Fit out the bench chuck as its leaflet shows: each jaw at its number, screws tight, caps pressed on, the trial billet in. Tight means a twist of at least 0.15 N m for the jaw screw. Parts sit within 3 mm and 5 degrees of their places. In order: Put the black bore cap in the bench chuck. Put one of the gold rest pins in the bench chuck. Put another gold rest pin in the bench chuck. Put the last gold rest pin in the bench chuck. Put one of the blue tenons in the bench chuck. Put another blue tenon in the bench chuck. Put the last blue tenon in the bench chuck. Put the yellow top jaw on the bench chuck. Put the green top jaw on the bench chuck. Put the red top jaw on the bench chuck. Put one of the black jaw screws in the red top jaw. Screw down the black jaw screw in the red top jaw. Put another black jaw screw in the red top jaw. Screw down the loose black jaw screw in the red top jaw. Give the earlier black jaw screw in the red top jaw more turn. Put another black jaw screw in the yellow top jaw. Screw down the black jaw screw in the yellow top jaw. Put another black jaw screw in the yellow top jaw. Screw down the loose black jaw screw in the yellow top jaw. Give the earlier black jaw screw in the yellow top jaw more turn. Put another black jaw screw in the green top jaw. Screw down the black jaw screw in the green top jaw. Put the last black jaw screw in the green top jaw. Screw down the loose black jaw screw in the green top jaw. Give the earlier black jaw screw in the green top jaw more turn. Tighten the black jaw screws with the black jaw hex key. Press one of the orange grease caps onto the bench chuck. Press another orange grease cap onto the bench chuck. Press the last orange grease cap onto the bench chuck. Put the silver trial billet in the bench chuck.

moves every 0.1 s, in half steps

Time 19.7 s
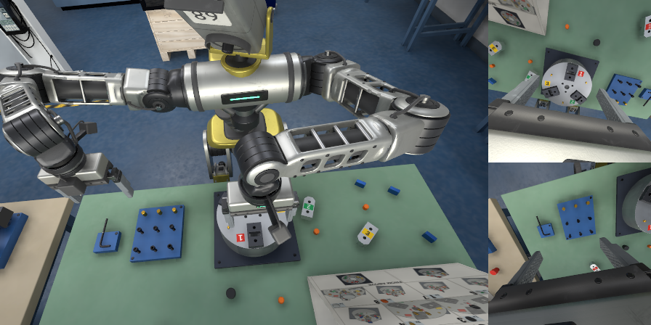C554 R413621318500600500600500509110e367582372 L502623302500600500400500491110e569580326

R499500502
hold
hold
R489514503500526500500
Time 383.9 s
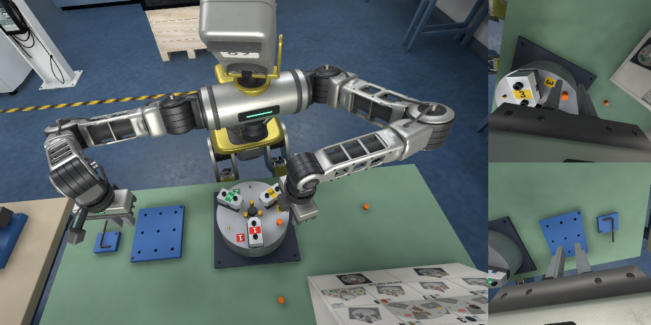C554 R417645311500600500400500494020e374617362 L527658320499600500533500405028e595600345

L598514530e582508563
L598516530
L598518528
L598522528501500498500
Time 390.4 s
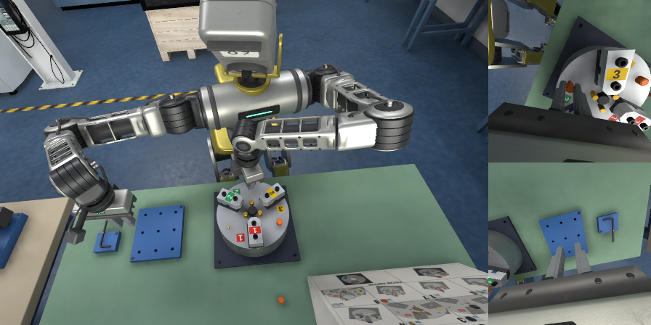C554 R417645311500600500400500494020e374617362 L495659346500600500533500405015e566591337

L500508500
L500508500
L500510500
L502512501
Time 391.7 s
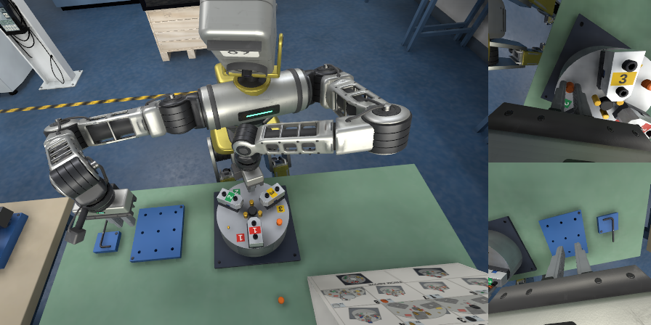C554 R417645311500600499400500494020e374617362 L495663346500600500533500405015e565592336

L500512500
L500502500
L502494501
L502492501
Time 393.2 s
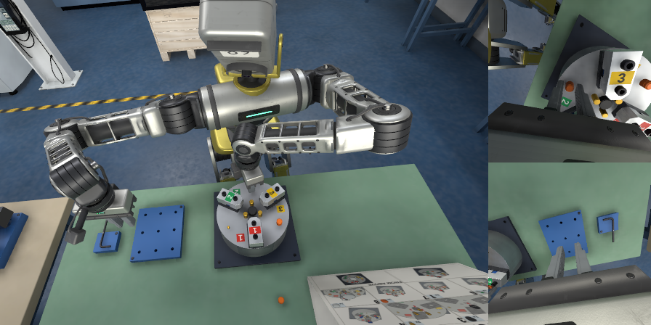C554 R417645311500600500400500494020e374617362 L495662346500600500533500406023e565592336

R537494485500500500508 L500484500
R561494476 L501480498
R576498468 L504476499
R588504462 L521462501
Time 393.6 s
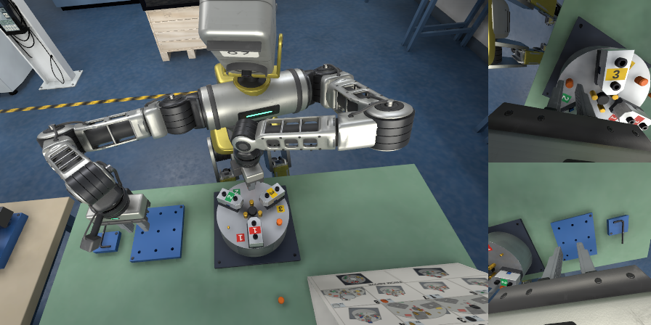C554 R429644306499600500400499493028e378612351 L496658346500600500533500406023e566590337

R597508460 L540450505
R599514461 L569450508500498500500
R597520460 L590458508
R597524460e564482426 L602468508500498500500
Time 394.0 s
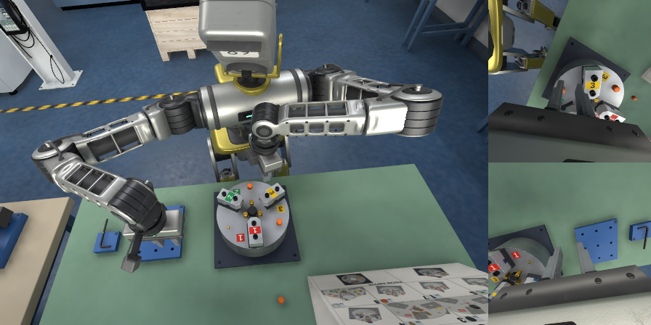C554 R450647298499600500400499494028e389608333 L509648347500600500534500406023e581587343

R595526460e569482432 L606476510501498498500e607502560
R595530460 L608482512501498498500e604510568
R593534459 L608484512e602520575
R593536461 L608488510503498499500e597528584
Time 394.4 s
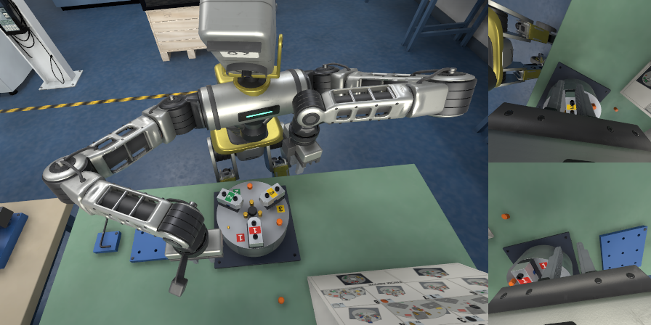C554 R471653289499600500400499494028e405605319 L532644350500600500535500406023e604589357

R591538460 L608492510
R591540460 L608494510501498498500
R590544462 L610494511
R588546462 L610496511501498498500
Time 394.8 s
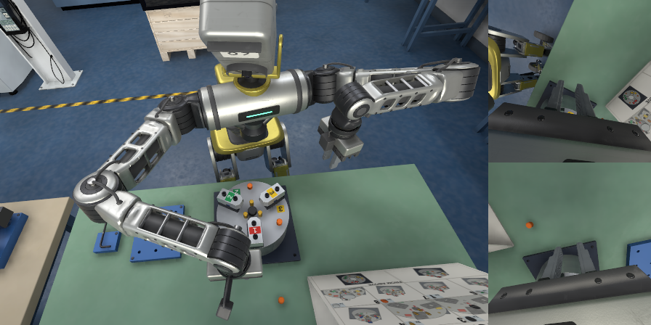C554 R490662281499600500400499494028e424608309 L555642352500600500536500407023e621598379

R586548461 L610498511500496500500
R579548465 L610500511
R569546470 L611500509501498498500
R555538474 L609502508
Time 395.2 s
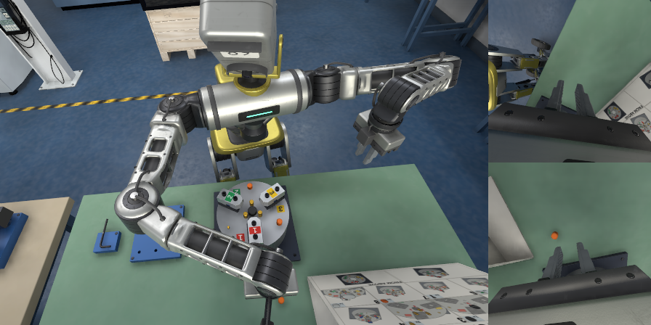C554 R508672274499600500400499494028e443613305 L578641354499600500538500408023e628609402

R543532478 L609504508501498498500
R525530487 L604506511
R508526494 L594508510501498498500
R499516497 L580510507501498498500
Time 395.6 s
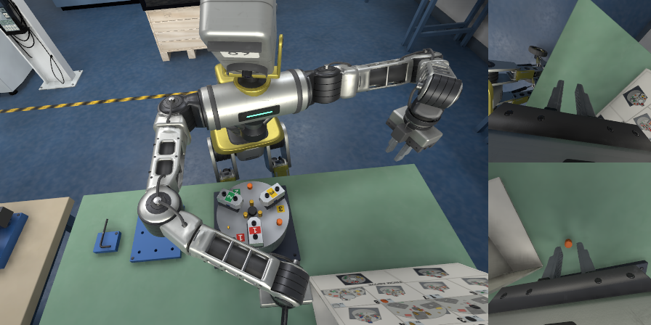C554 R514679271500600500400500494028e451617305 L600642357499600500539500408023e628615418

R498506499 L566512505
L549510504
L535510503501498498500
L518506502
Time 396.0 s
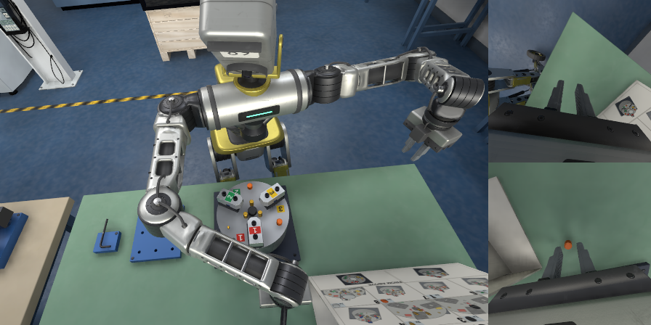C554 R514680271500600500400500494028e450617305 L611645358500600500540500408023e627617423

hold
hold
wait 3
R499500502
hold
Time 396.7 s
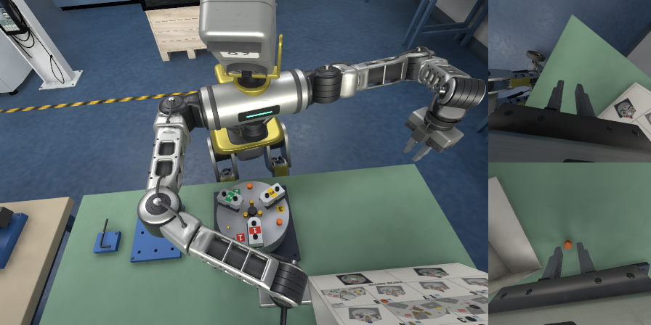C554 R514680271500600500400500494028e450617305 L612645358500600500541500409023e627617423

hold
hold
R504506501
R507514504
R505520504
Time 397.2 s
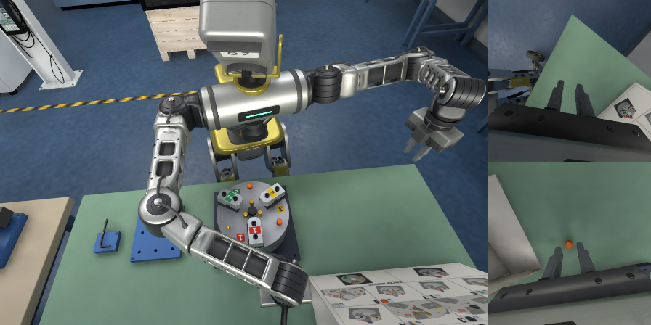C554 R514681272500600500400500494028e451618305 L612645358500600500541500409023e627617423

R502520501
R500520500
R500518500
R500512500
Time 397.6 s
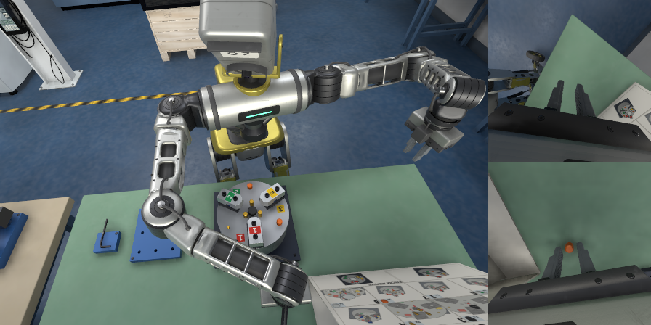C554 R515685272500600500400500494028e451620305 L612645358500600500541500409023e627617423

R500508500
hold
hold
R500500500500500500472
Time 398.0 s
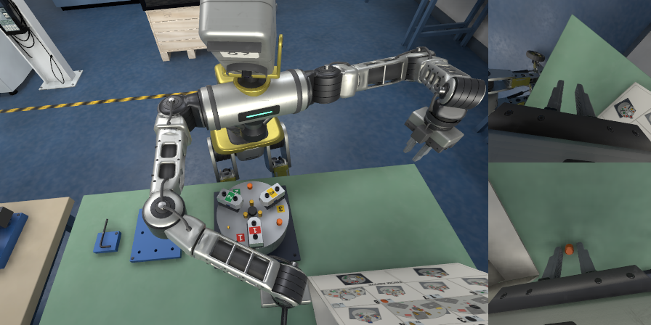C554 R515686272500600500400500494028e451620305 L612645358500600500541500409023e627617423

hold
hold
hold
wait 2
R500488500
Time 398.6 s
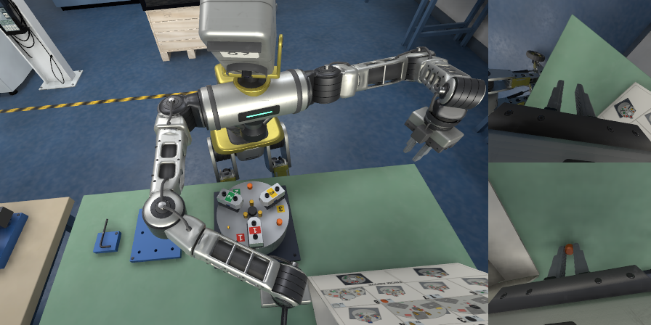C554 R515686272500600500400500494015e451620305 L612645358500600500541500409023e627617423

R496474501
R478460503
R458450507
R434448516
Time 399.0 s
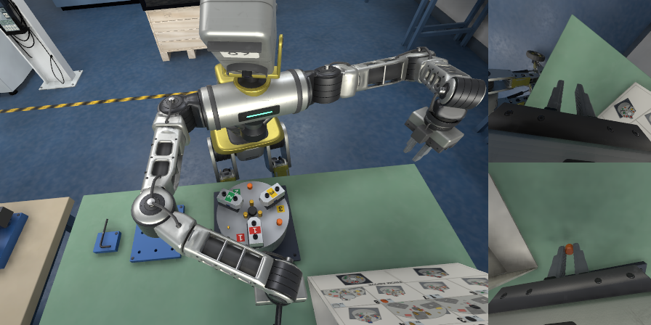C554 R510678273500600499400500494015e446616305 L612645358500600500541500409023e627617423

R420448526
R416452538
R419454547502498501500
R428456560
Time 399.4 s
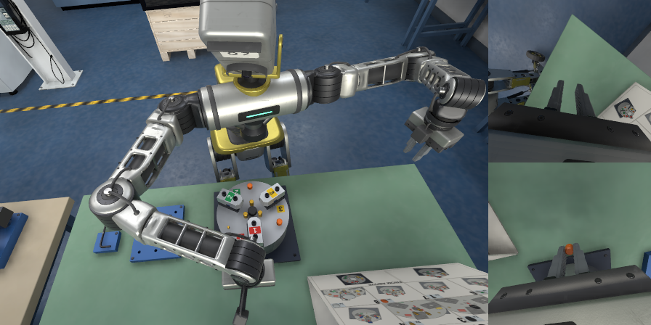C554 R493668280500600499400500493015e426611308 L612645358500600500541500409023e627617423

R436458574e420474533
R451460585
R464464591
R479472590
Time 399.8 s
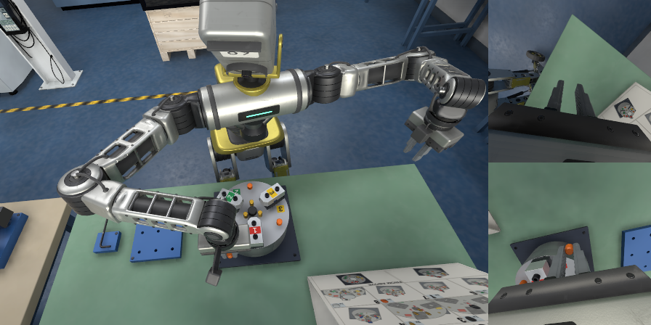C554 R482659298500600499400500493015e411606315 L612645358500600500541500409023e627617423

R490478583
R498488571
R502498558
R502512532
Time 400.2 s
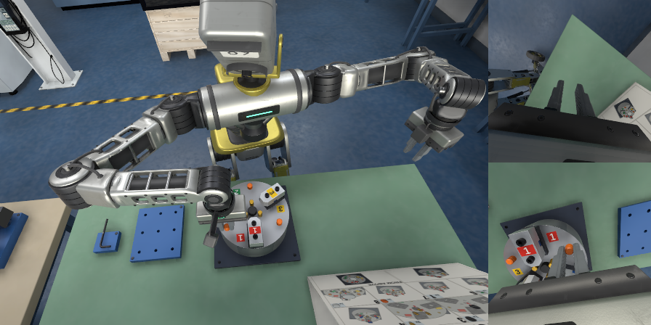C554 R480656313500600499400500493015e408605317 L612645358500600500541500409023e627617423

R501520511
R499516502
hold
hold
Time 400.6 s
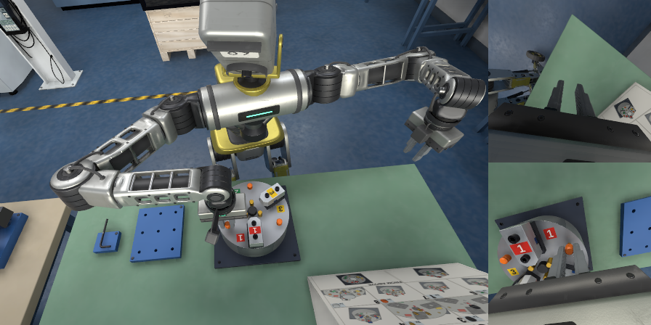C554 R480659314500600500400500493015e408606317 L612645358500600500541500409023e627617423

hold
R500504500
R502506501499500497500
R502508501
R500508500
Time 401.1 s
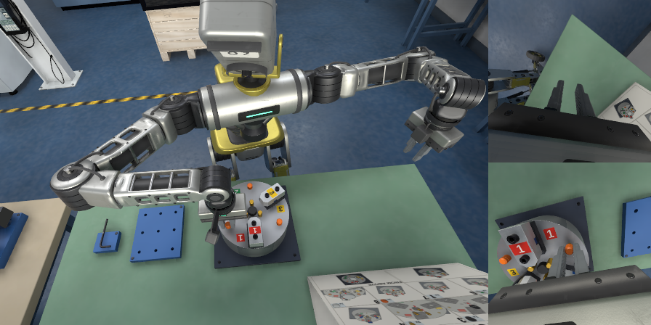C554 R480660315501600499400501493015e408606317 L612645358500600500541500409023e627617423

R500510500
R500512500
R500508500
hold
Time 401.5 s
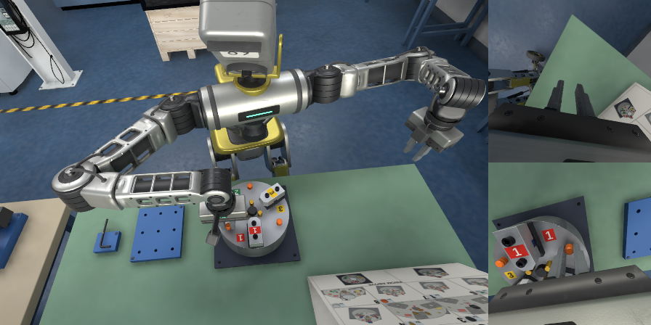C554 R480662314501600499400501493015e408607317 L612645358500600500541500409023e627617423

hold
R500504500
R500508500
R500512500e504500499
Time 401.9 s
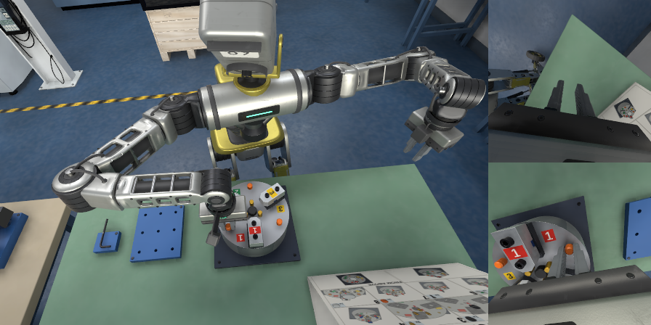C554 R480663314501600499400501493015e408608317 L612645358500600500541500409023e627617423

R500514500e504500499
R500516500e504500499
R500512500e500502500
R500502500
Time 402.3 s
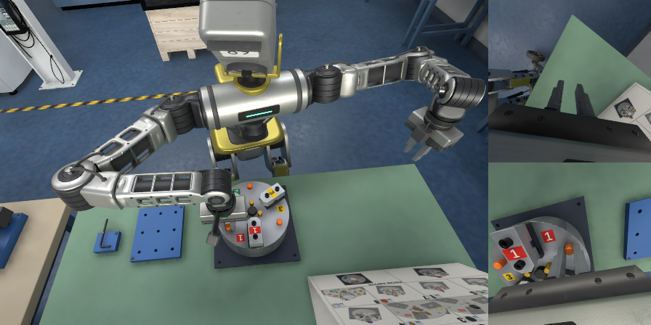C554 R480663314501600499400501493015e408607317 L612645358500600500541500409023e627617423

R500494500
R500492500
hold
L500500500
hold
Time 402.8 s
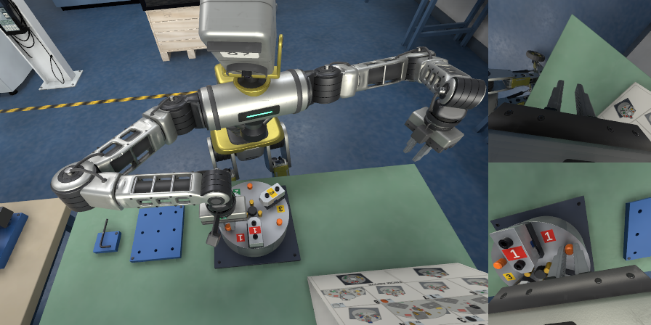C554 R480663314501600500400501493015e408607317 L612645358500600500541500409023e627617423

R500492500500500500510
R500492500500500500508
hold
hold
hold
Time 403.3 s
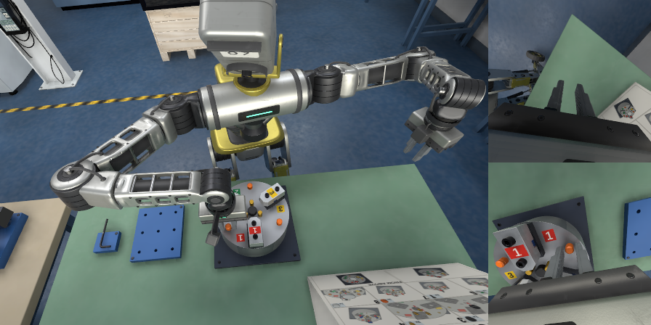C554 R480662314501600499400501493023e408606317 L612645358500600500541500409023e627617423

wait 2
R500492500
R500484500
R502480501
R497478497
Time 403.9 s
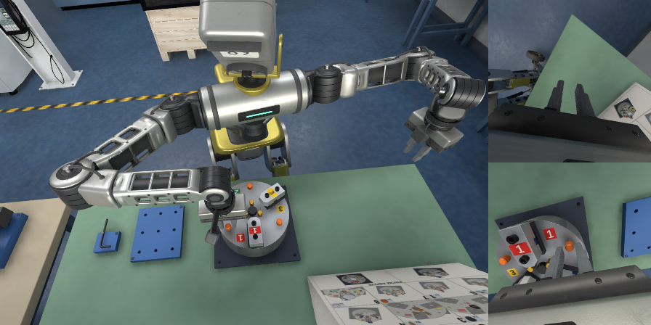C554 R480660314501600500400501493023e408605317 L612645358500600500541500409023e627617423

R481474475497502501500
R463474452494504500540
R449482431490506499540
R439492417489506501540
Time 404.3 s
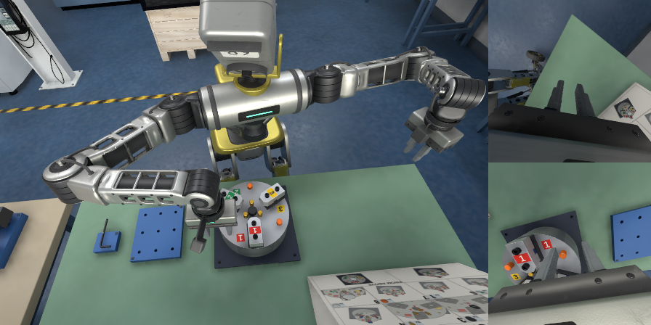C554 R474655305501600495400501495061e402605321 L612645358500600500541500409023e627617423

R432498412489506501516
R432502412489508501500
R433506410487508500500
R433508410487508500500
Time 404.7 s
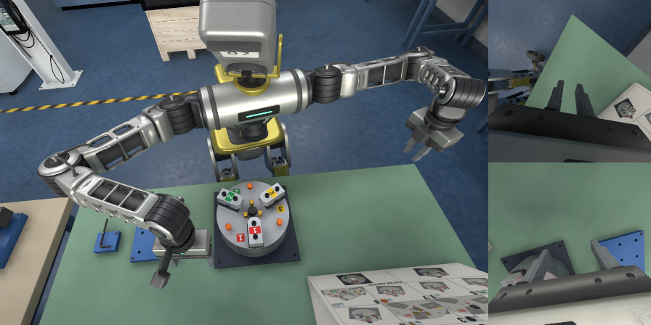C554 R459655286500599487400501501077e395608326 L612645358500600500541500409023e627617423

R433508410487508500500e485506514
R433508410487508502500e494502506
R433510410487508502500e497502503
R434512411487506502500
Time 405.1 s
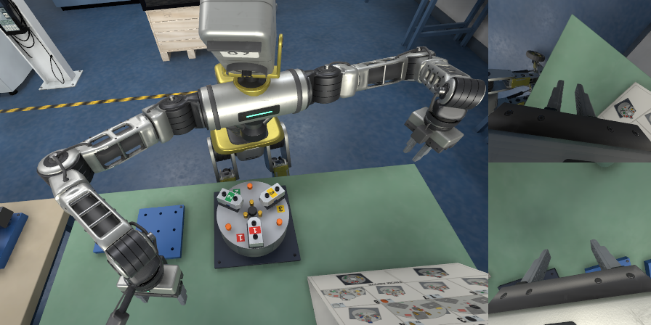C554 R445657267499598479400500506077e393609328 L612645358500600500541500409023e627617423

R434512411487506502500
R434514411487508500500
R434516411487508500500
R434518411489506503500
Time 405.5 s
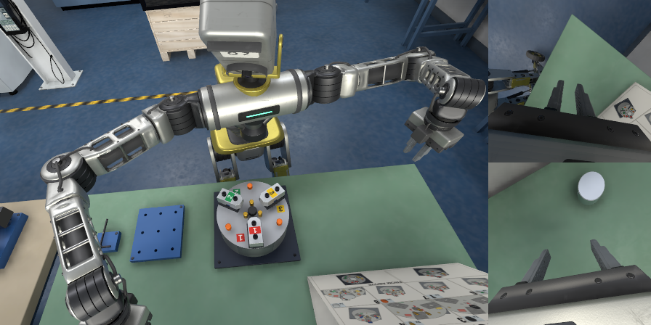C554 R430660248497596471401501512077e395611326 L612645358500600500541500409023e627617423

R436518412489506503500
R438522412487508502500
R442524420487508502500
R448526428489506503500
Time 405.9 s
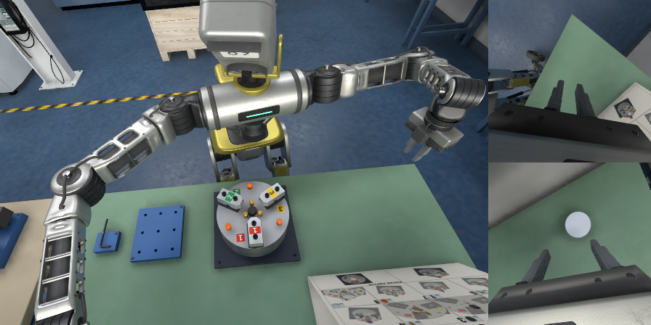C554 R416664230494593464401500517077e402614320 L612645358500600500541500409023e627617423

R460528443491504501500
R474532458493502502500
R489530475496502501500
R499526491
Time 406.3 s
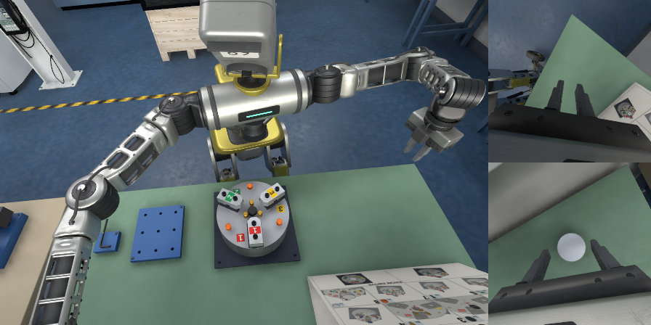C554 R409671221492592460402500519077e410618315 L612645358500600500541500409023e627617423

R503516499
hold
hold
hold
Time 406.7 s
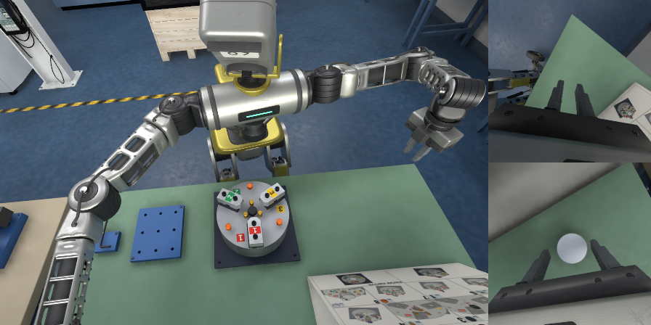C554 R410673221492591460402500519077e410619315 L612645358500600500541500409023e627617423

R499510497
R497522495
R499532496
R498532499
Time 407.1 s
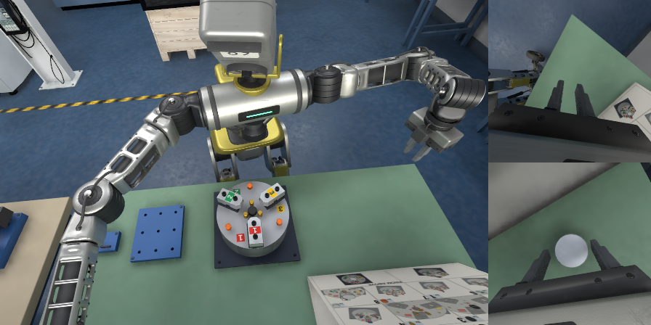C554 R409678220492591460402500519077e411621314 L612645358500600500541500409023e627617423

R498522499
R500512500
hold
R500502500
hold
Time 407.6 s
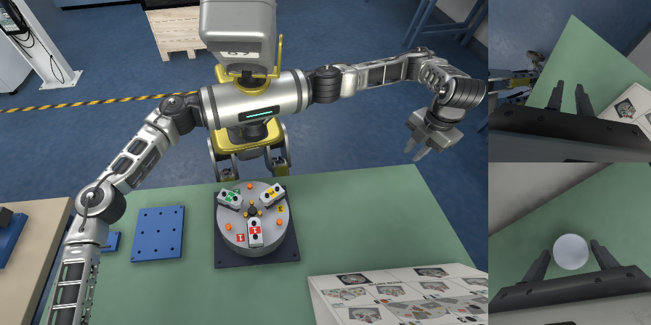C554 R409680220492591460402500519077e412622314 L612645358500600500541500409023e627617423

R500500500500500500460
R500500500500500500460
R500500500500500500460
R500500500500500500490
R500500500500500500490
R500500500500500500490
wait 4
R500488500
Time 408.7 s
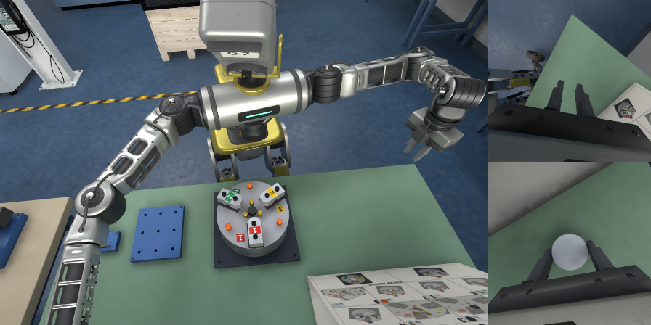C554 R409680220492591460402500519064e412622314 L612645358500600500541500409023e627617423

R503476503500498500500
R520464521500486500500
R540458545500474500500
R557456563498464499500
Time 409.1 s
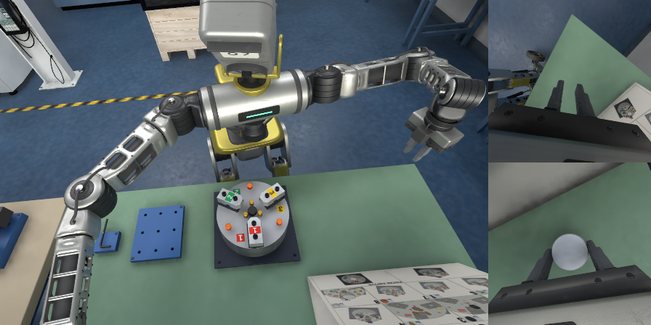C554 R413674225496591460400500510064e404619318 L612645358500600500541500409023e627617423

R567454572500458500500
R569456577500454500500e450478544
R571458578501454498500
R571460580501452498500
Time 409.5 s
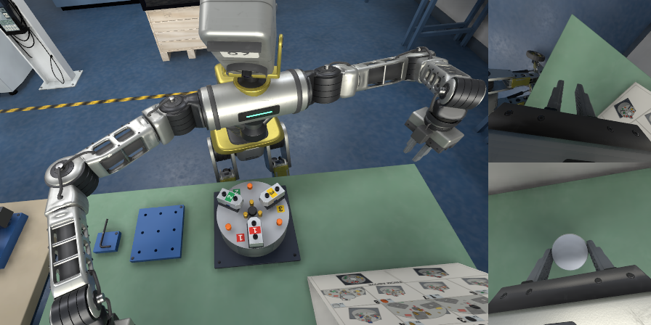C554 R428666241509591460402500478064e392615328 L612645358500600500541500409023e627617423

R572460581500452500500
R572460581500452500500
R572464581503452499500
R572464581501452498500
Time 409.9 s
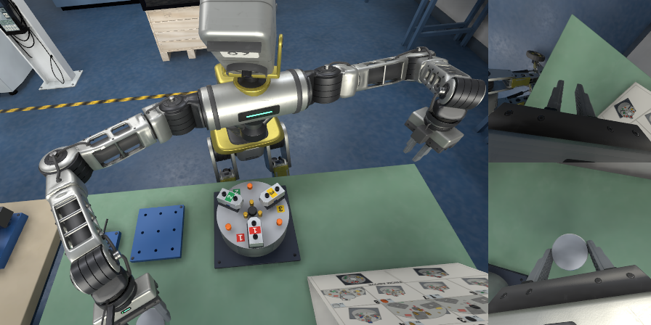C554 R443658258522591466416500446064e387614334 L612645358500600500541500409023e627617423

R572464583500452500500
R573464585500452500500
R574466583501452498500
R572468583501452498500e503488497
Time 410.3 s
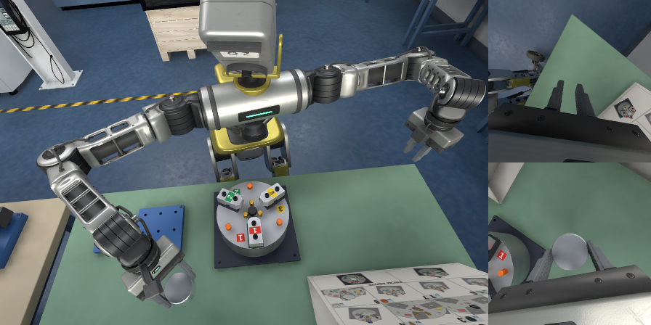C554 R458651276532591475440500420064e386613336 L612645358500600500541500409023e627617423

R571470584500452500500e509482490
R571472586500452500500
R571472586500452500500
R571472584500450500500
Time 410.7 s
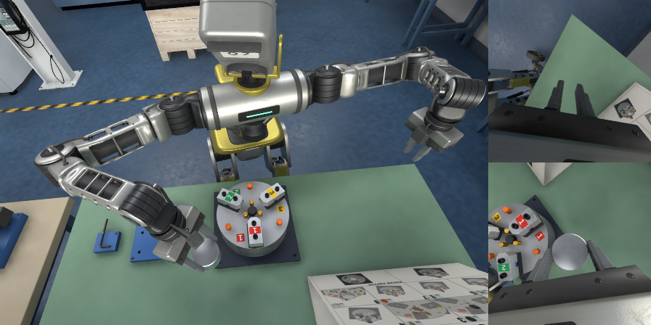C554 R473645294539591487471499404064e388610333 L612645358500600500541500409023e627617423

R571474586502450501500
R571476586503452499500
R569480586501452498500
R564486580501454498500e546480462
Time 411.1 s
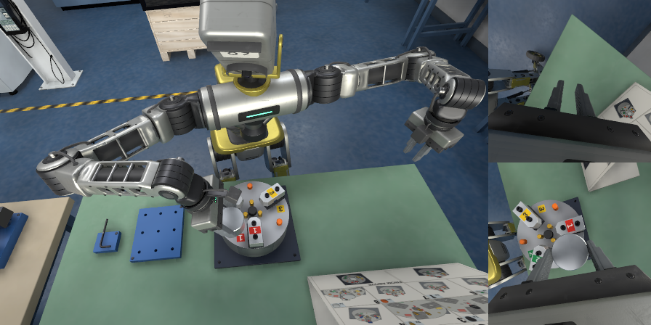C554 R487641312540591502507500400064e396607325 L612645358500600500541500409023e627617423

R557492571500460500500e547478465
R546502557500468500500
R534512543501476498500
R518520523501488498500
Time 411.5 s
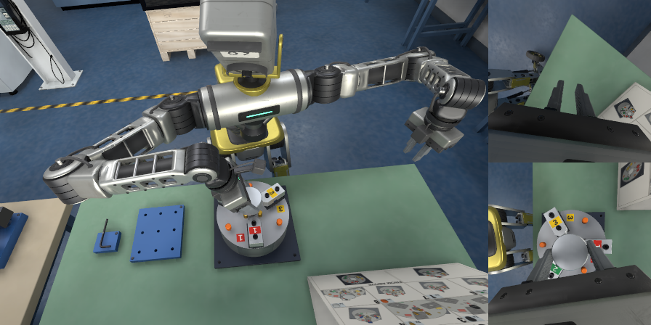C554 R498642325539591512531500405064e405604319 L612645358500600500541500409023e627617423

R504522508500496500500
R500514500
hold
hold
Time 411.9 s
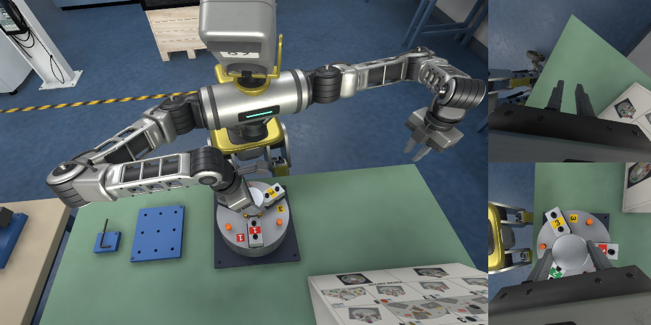C554 R498645326538591513533500406064e406606318 L612645358500600500541500409023e627617423

hold
R500504500503500499500
R500508500
R498508499
R500506500
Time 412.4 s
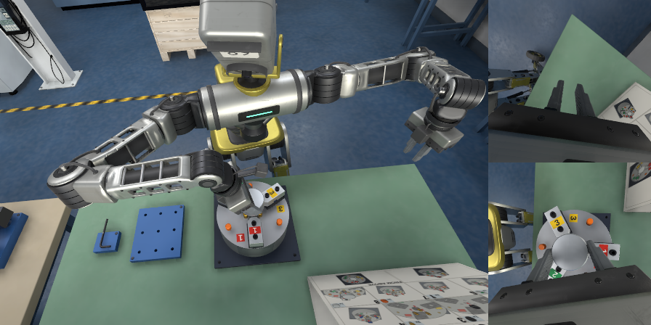C554 R498647326539591514533501406064e406607318 L612645358500600500541500409023e627617423

R500506500
R500508500
R500508500
R499506502
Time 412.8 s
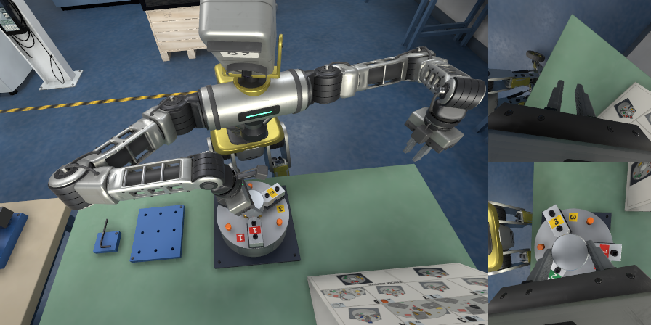C554 R498649326539591514533501406064e406608318 L612645358500600500541500409023e627617423

hold
R500500500
hold
hold
R500506500
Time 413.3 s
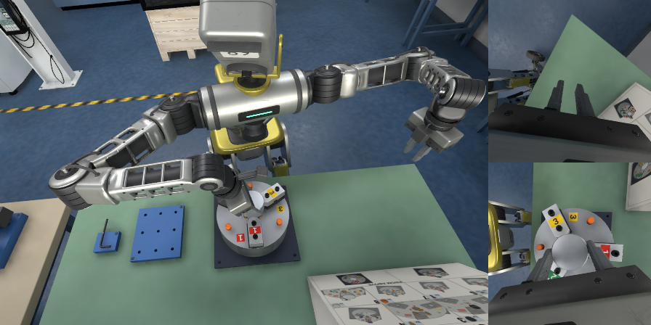C554 R498649326539591514533501406064e406608318 L612645358500600500541500409023e627617423

R500514500
R498516499
R498510499
R500504500
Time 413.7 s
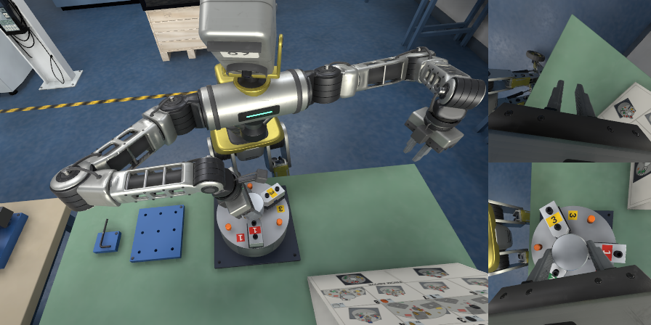C554 R498652326539591514533501406064e405609318 L612645358500600500541500409023e627617423

hold
hold
R500502500500500500510
R500502500500500500508
